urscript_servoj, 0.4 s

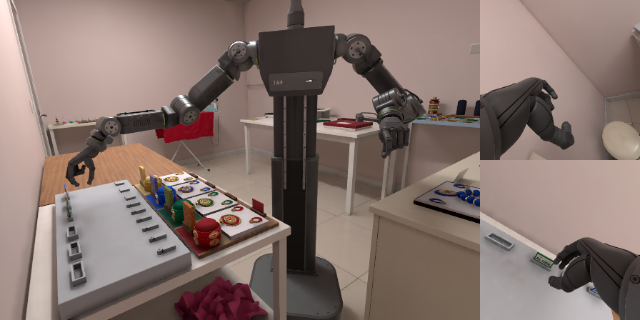R joints 16 45 19 54 33 -48 15, 478 -676 101, 16 8 -98, 65 -76 5, 21, tips 13 22 104, 20 56 105, 5 56 105, -8 34 56, -18 33 50. L joints -12 43 -10 131 13 -51 31, 454 230 184, 37 -6 -93, -91 16 -37, 32, tips 13 -9 91, 13 -70 92, 6 -37 62, -8 -34 55, -18 -33 49. Torso joints 873. Base. Camera 1180 -4 378, -94 -20 -27, -19 98 -5
servoj([0.2781, 0.7827, 0.3381, 0.9355, 0.5791, -0.8425, 0.2687]) # right
rq_move(187) # right
set_thumb([0.013, 0.022, 0.104]) # right
set_index([0.020, 0.056, 0.105]) # right
set_middle([0.005, 0.056, 0.105]) # right
set_ring([-0.008, 0.034, 0.056]) # right
set_little([-0.018, 0.033, 0.050]) # right
servoj([-0.2009, 0.7517, -0.1725, 2.2912, 0.2255, -0.8823, 0.5397]) # left
rq_move(155) # left
set_thumb([0.013, -0.009, 0.091]) # left
set_index([0.013, -0.070, 0.092]) # left
set_middle([0.006, -0.037, 0.062]) # left
set_ring([-0.008, -0.034, 0.055]) # left
set_little([-0.018, -0.033, 0.049]) # left
set_torso([0.873])
set_base([0.000, 0.000, 0.0000])

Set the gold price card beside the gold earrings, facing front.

servoj([0.2749, 0.7875, 0.3450, 0.9233, 0.5970, -0.8353, 0.2516]) # right
rq_move(189) # right
set_index([0.019, 0.056, 0.105]) # right
set_middle([0.005, 0.055, 0.105]) # right
servoj([-0.2070, 0.7445, -0.1744, 2.3099, 0.2090, -0.8963, 0.5423]) # left
rq_move(156) # left
set_middle([0.006, -0.037, 0.063]) # left
set_base([-0.019, -0.029, 0.0206])
